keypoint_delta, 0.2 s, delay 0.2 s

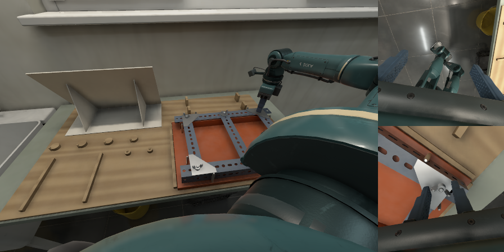R 322 387 540, 1 100 0, 57 -1 82, 37. L -441 192 -119, 0 100 1, 22 -1 98, 110. Base. Head -39 43. Camera 481, 0 68 73, 100 0 0

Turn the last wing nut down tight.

R500500500534499527464500474 L500500500 B500500500
